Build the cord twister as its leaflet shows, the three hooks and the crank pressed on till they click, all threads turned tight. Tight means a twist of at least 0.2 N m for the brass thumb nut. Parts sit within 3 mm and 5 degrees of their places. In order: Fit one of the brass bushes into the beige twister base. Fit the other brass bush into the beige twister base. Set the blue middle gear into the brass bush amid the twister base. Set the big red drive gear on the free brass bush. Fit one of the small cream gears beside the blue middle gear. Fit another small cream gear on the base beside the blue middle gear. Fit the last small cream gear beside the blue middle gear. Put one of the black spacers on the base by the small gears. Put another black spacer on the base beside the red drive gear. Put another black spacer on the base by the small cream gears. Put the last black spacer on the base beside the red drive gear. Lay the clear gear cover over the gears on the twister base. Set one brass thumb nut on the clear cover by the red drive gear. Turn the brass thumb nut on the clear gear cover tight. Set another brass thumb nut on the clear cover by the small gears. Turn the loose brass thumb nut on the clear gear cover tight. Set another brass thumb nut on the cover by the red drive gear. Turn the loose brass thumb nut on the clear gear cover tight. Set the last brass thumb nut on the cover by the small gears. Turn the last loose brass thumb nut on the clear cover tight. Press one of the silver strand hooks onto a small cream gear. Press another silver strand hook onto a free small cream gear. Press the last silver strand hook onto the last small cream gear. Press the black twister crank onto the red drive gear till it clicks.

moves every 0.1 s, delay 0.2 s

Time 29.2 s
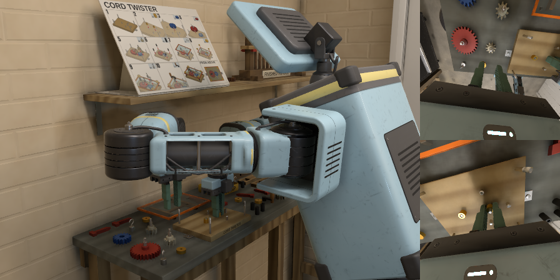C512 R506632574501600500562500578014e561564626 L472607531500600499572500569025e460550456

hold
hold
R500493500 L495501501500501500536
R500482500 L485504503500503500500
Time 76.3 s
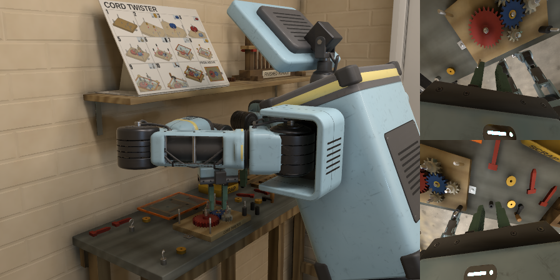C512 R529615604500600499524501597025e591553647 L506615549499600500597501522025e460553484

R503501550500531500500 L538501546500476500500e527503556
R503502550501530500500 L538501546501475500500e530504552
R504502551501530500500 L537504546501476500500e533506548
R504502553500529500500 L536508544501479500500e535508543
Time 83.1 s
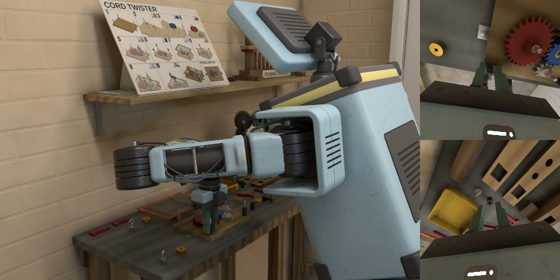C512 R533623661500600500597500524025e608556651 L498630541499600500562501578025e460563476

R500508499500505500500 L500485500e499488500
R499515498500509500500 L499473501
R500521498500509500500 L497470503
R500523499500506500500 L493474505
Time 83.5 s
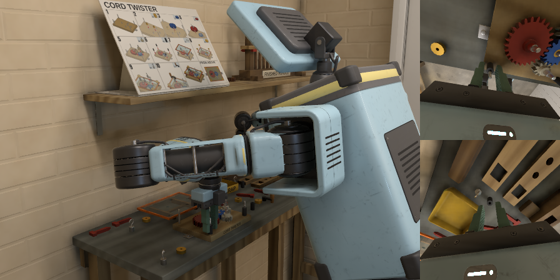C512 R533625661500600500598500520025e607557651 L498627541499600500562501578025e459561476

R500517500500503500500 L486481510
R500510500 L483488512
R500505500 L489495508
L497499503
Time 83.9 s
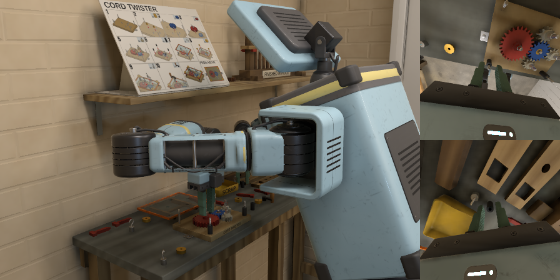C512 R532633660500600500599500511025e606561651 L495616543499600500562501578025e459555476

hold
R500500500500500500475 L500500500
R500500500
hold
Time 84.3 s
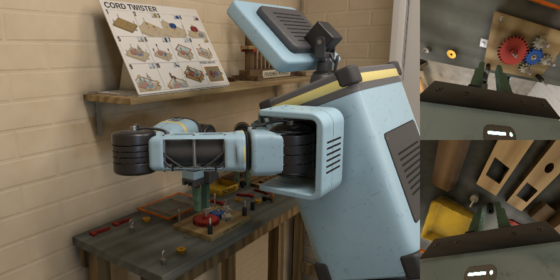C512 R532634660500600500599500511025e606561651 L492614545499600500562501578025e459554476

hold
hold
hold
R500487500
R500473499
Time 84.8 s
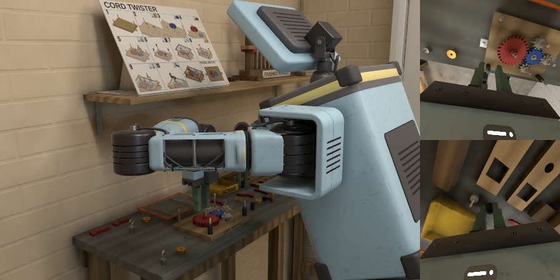C512 R532634660500600500599500511014e606561651 L492614545499600500562501578025e459554476

R496463494
R492461486
R486467475
R480478464
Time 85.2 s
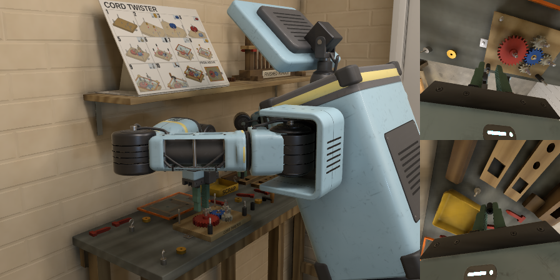C512 R531622659500600500599500511014e607557651 L492614545499600500562501578025e459554476

R475487455e476492495
R472493450e469494492
R471496447e467497490
R471496447e465498487
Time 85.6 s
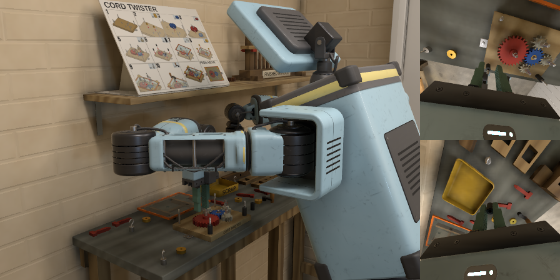C512 R522613642500600500599500511014e600552650 L492615545499600499562501578025e459555476

R473497446e465499485
R475495445e465497483
R479496445
R484496446
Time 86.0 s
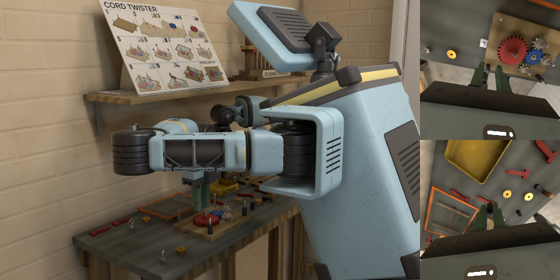C512 R510612618500600500599500511014e584551644 L492614545499600500562501578025e459554476

R489504457
R494514471
R498516486
R499513497
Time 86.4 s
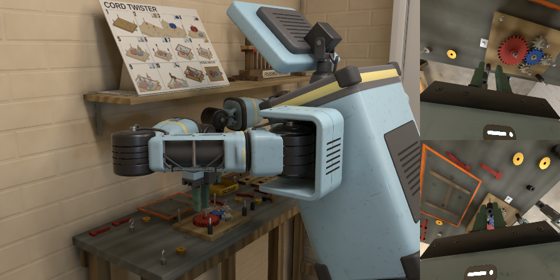C512 R504612597500600500599500511014e571551636 L492614545499600500562501578025e459555477

R500512500
R500511500
R500506500
hold
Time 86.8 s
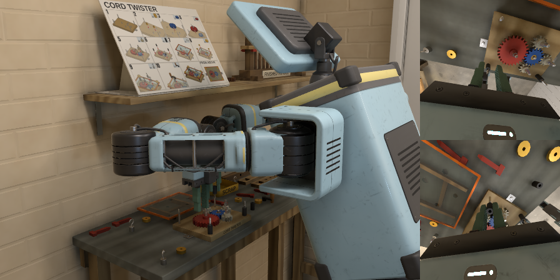C512 R504618595500600500599500511014e569555634 L492614545499600500562501578025e459555477

hold
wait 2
R500509501
R500516501
R500512500
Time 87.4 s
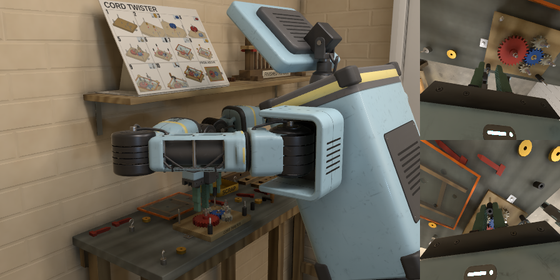C512 R504619595500600500599500511014e569555634 L492614545499600500562501578025e459555476

R499503500500500501500
hold
hold
R500506500
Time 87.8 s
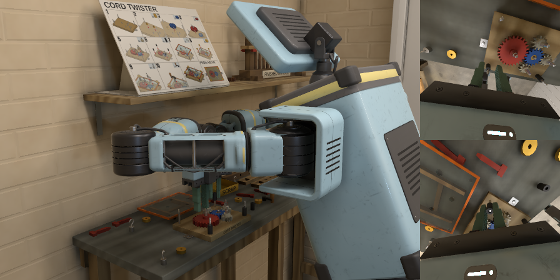C512 R504624595500600500599500511014e569558634 L492614545499600500562501578025e459555476

R500513500
R500516500
R500514500
R500509500
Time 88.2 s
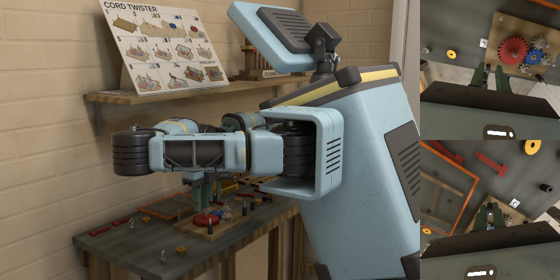C512 R504627595500600500599500511014e569559634 L492614545499600500562501578025e459555476

hold
hold
R500501500500500500511
hold
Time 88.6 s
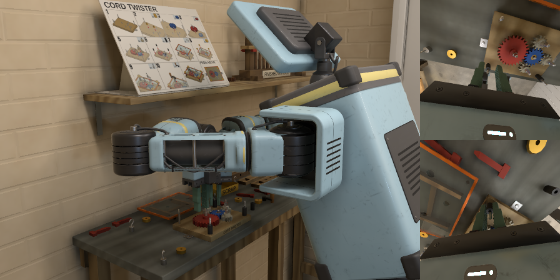C512 R504630595500600500599500511014e569561633 L492614545499600500562501578025e459555476

hold
hold
R500493500
R500481500
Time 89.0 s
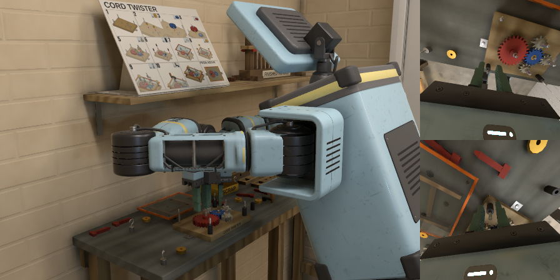C512 R504630595500600500599500511025e569561633 L492614545499600500562501578025e459555476

R499472501500499500500
R498469503500497501500
R494475510499492502500
R488484521499485505500
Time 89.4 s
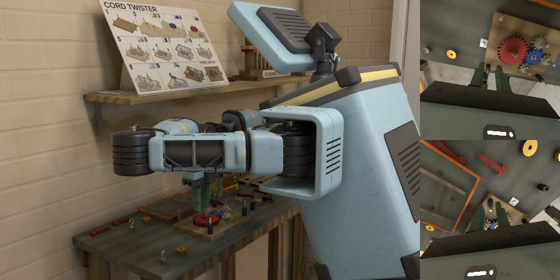C512 R503621595499600500599501512025e569558634 L492614545499600500562501578025e459555476

R483493530498478507535e510497507 L504500505
R479498535497472509500 L511501514
R478502537495468510500 L519501524e505498532
R478505537494468509500 L527501533e509499544
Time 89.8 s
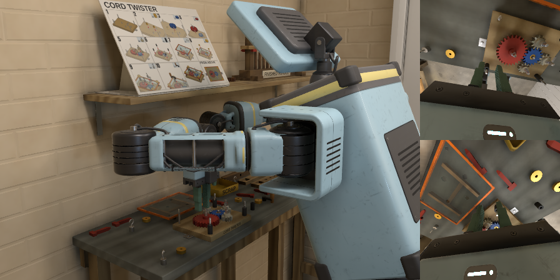C512 R497615605491600496592510538036e572554636 L493614547499600500562501578025e459555478

R481506533495473507500 L532501540e513501551
R486510525496480505500 L535502543e518502553
R491510516498488503500 L536501543e522502552
L536500543e526502550
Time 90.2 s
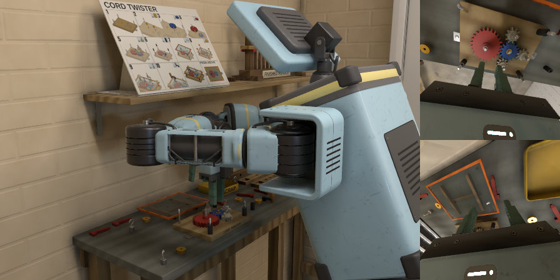C512 R488618620484597482567524571060e574559637 L505615562499600499562501578025e463555496

R499502501500499501500 L536502543e529503547
L536501544e533502545
L535504542e535504541
L532508539e535506535
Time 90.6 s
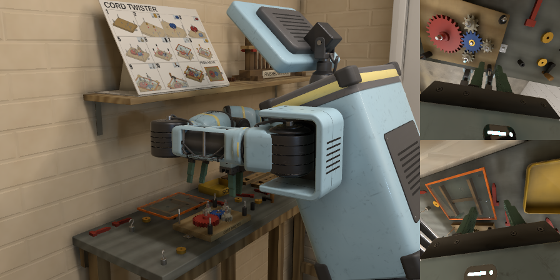C512 R486619623483596480560526575060e572561636 L521615582499600499562501578025e474555518

L525512532
L516517520
L508516510
L502508504
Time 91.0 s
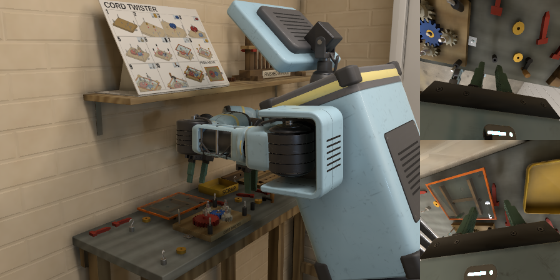C512 R486619623483596480561526575060e572561636 L534620598500600499562501578025e489558534

hold
hold
hold
hold
L500508500
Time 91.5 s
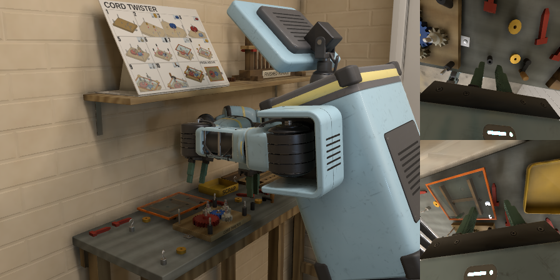C512 R486619623483596480561526575060e572561636 L535623599500600499562501578025e492560537

L500516500
L500521500
L500521500
L500517500
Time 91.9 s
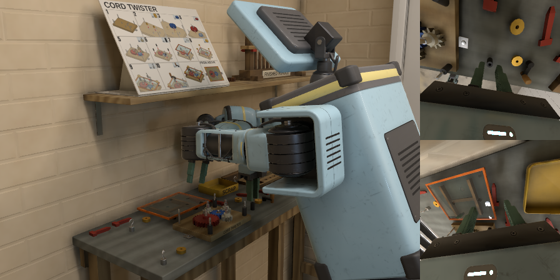C512 R486619623483596480561526575060e572561636 L535628599500600500562501578025e492563536

L500510500
L500505500
hold
hold
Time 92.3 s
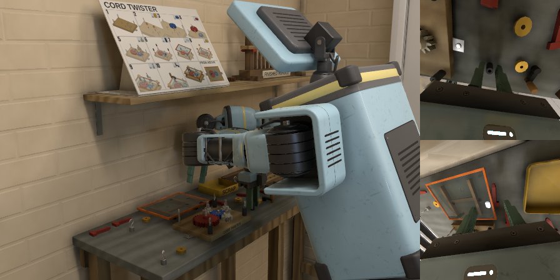C512 R486619623483596480561526575060e572561636 L535634599500600499562501578025e493567536

L499499500500500500475
hold
L500500500
hold
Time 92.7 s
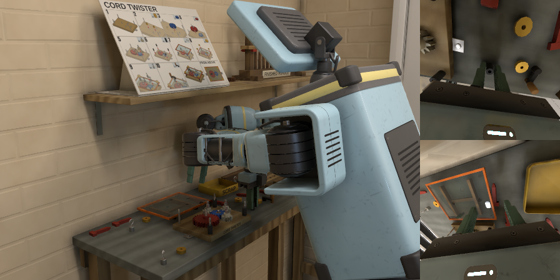C512 R486619623483596480561526575060e572561636 L535634599500600499562501578014e493567536

hold
hold
L500487500e498490501
L499474499e496482501
L494464496
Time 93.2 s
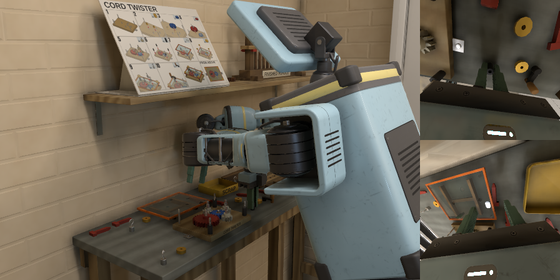C512 R486620623483596480561526575060e572561636 L535634599500600499562501578014e493567536

L488461492
L477467486
R500500500 L467476480
L458485474
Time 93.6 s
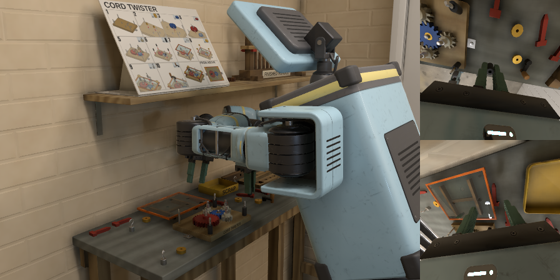C512 R486619623483596480561526575060e572561636 L531618597500600500562500578014e489558534

L453492470e467492462
L451496468e469493459
L450496468e472495457
L449496468
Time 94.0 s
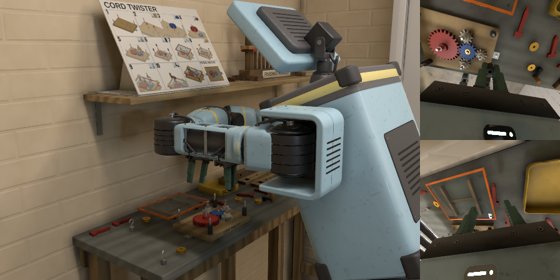C512 R486619623483596480561526575060e572561636 L512612585500600500562500578014e476554521

L449495468
L450497468
L452500470
L460507475e491501467
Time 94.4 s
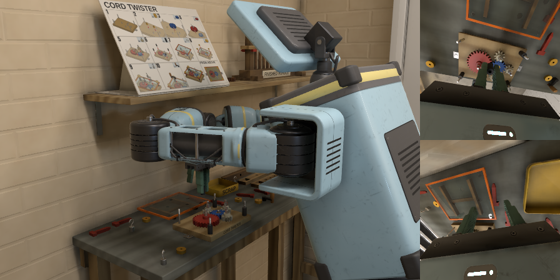C512 R486619623483596480561526575060e572561636 L490610570500600500562500578014e464553500

L472513482e495503478
L486515491e498505489
L496513498
L500512501
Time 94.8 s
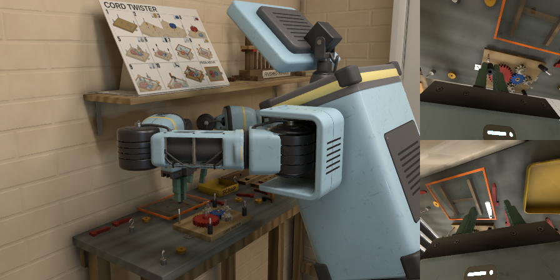C512 R486619623483596480561526575060e572561636 L475614559500600499562501578014e460554485

L500511500
L500506500
hold
hold
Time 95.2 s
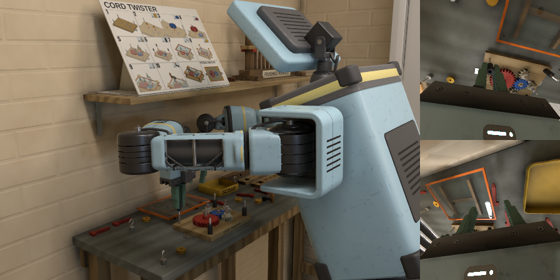C512 R487619623483596480561526575060e572561636 L474619559500600499562501578014e460556485

L500500500
L500501500
L500508500
L500515499
L500511500
hold
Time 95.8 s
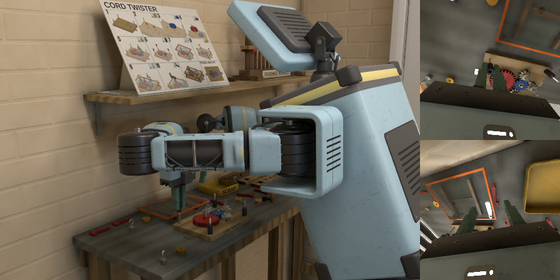C512 R487619623483596480561526575060e572561636 L474620559500600499562501578014e460557485

L500500500
hold
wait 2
L500507500
L500513500
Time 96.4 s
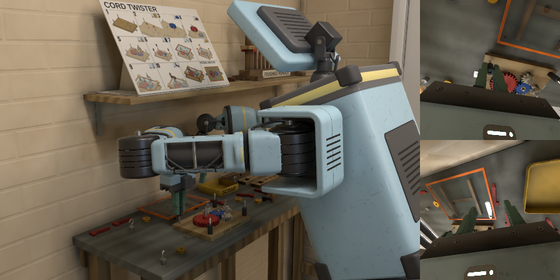C512 R486619623483596480561526575060e572561636 L474623559500600499562501578014e460559485

L500516500
L500514500
L500509500
hold
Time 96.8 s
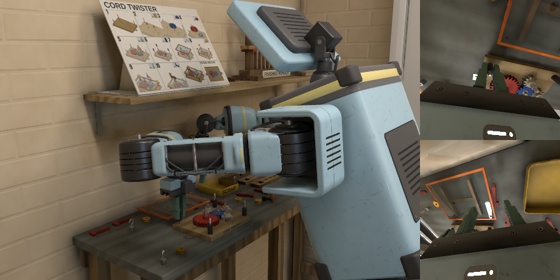C512 R486619623483596480561526575060e572561636 L474627559500600499562501578014e461561485

L500501500
hold
L500501500500500500511
hold
hold
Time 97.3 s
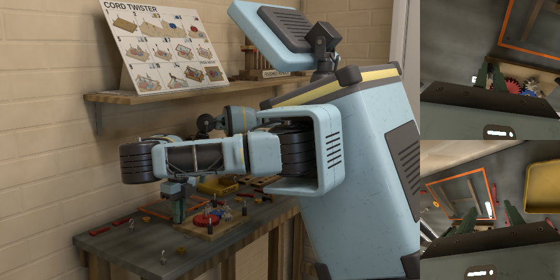C512 R487619623483596480561526575060e572561636 L474629559500600499562501578014e461563485

hold
R499499499 L500498500
R496498495 L500488500
R492497490 L499476500
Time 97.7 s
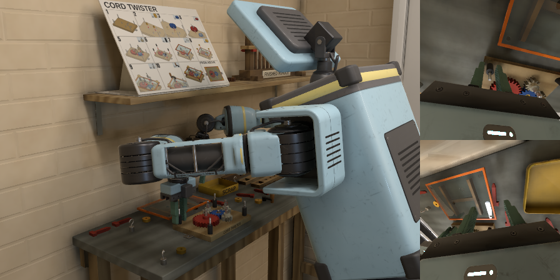C512 R486619623483596480561526575060e572561636 L474630559500600499562501578025e461563485

R491498489 L499471501e498483499
R492501490 L497471504501500499500e498484499
R496502494 L490477511503500497500e500491502
L481485519506500495525e501497504
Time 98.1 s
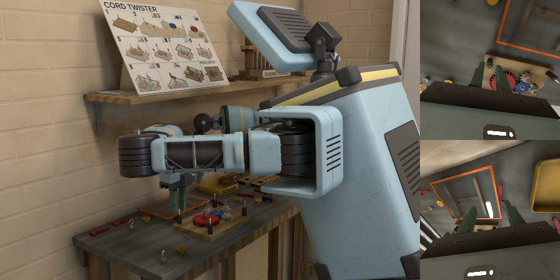C512 R483619619483597480561526575060e569561634 L474620560500600500562500578025e460558485

L473493529509500493500e502503507
R500502500500500499500 L467499536511500491500e503510513
L467502536511500491500e504512517
L471507530510500493500e505512518
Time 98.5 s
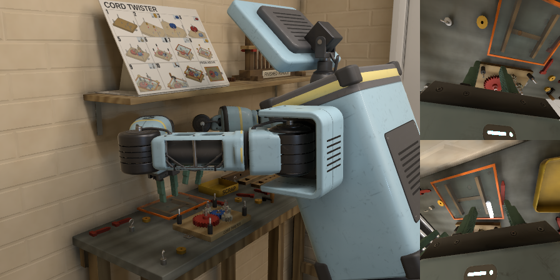C512 R483619618483597480561526575060e568561633 L464614570509599510562487578049e461556486

L480511521507500495500
L489513513504500497500
L496511505502500499500
L499503502
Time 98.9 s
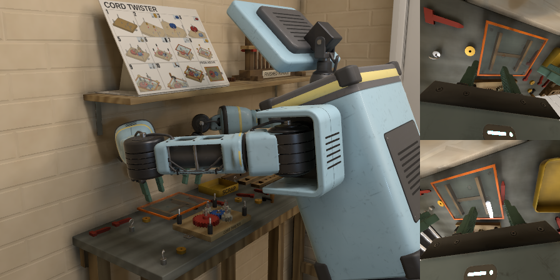C512 R483619618484597480561526575060e568561633 L453617581519596522559471575050e463561494

hold
hold
R498509499 L502510502
R496519497 L503519504
R497524496 L503524504
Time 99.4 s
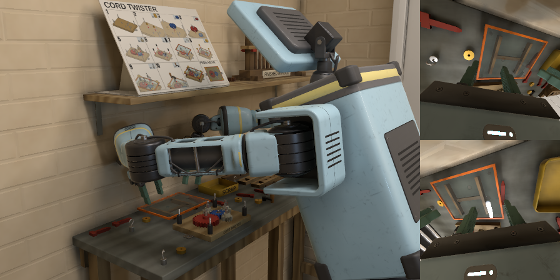C512 R483619618484597480561526575060e568561633 L453619582519595523559470574050e463563495

R497523496 L502523503
R498518497 L503519502
R498512498 L502511502
R498505498 L502505502
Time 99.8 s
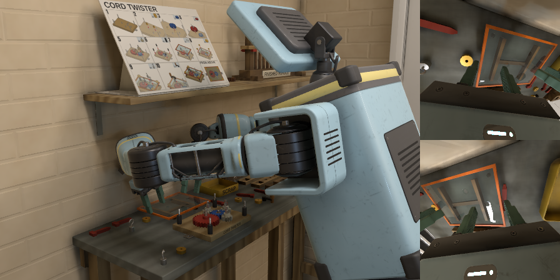C512 R481628617484597480561526575060e566566631 L454629583519595523559470574050e465568497

R498502497 L502502503
R498500497 L503500504
R498500497 L503500503
hold
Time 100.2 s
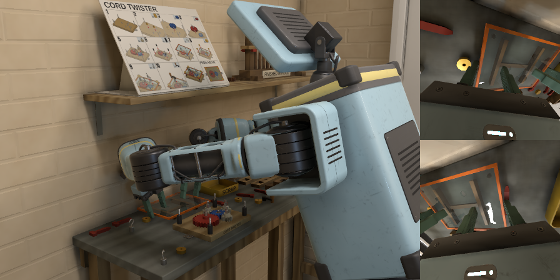C512 R480631616484597480561526575060e565567629 L455632584519595523559470575050e465570498

R498500497
hold
hold
R498489496 L503488503
R499477495 L504476501e496487497
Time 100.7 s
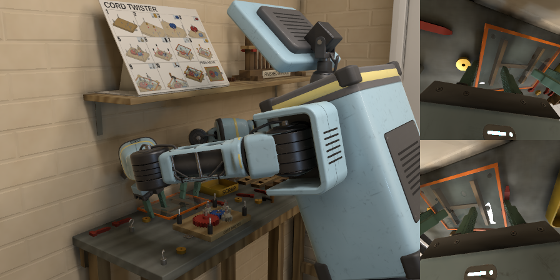C512 R480631616484597481561525575061e565567629 L455632584518596523559471575050e466570498

R504468491 L509468497e494483491
R509469486 L514470492e493485485
R514474480 L519475486
R520481475 L524482481
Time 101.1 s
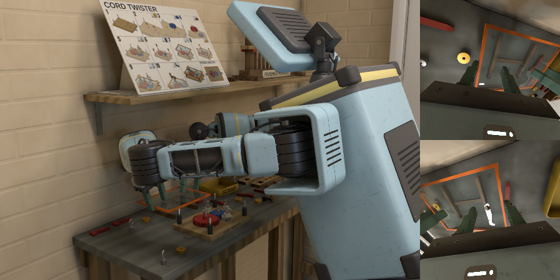C512 R481624615484597481561524575061e566563631 L456624583518596523559471575051e464565496

R523487471 L528488477
R525493469 L530493475
R526497469 L530496474
R525498469 L530498475e496496473
